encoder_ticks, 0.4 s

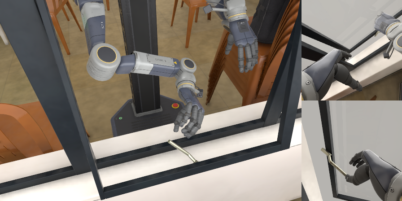R joints -5 62 -109 76 -7 -101 63, 539 -6 767, 55 -67 -51, 84 42 35, 38, tips 15 20 124, 21 72 126, 4 74 125, -12 74 122, -27 70 109. L joints 85 42 -75 139 40 -100 25, 359 256 863, 0 0 -100, -100 0 0, 96, tips 15 12 123, 21 -106 124, 4 -106 125, -13 -107 122, -28 -104 102. Torso joints 469. Camera 1018 -199 1382, -72 14 -68, 25 97 -6
1992,2756,811,2910,1964,902,2761,38,15,20,124,21,72,126,4,74,125,-12,74,122,-27,70,109,3017,2521,1199,3624,2503,908,2334,96,15,12,123,21,-106,124,4,-106,125,-13,-107,122,-28,-104,102,469

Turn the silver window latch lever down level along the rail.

1973,2734,796,2842,1945,938,2775,24,15,26,124,21,63,126,4,66,125,-12,66,122,-27,62,109,3018,2521,1199,3624,2504,908,2334,96,15,12,123,21,-106,124,4,-106,125,-13,-107,122,-28,-104,102,469
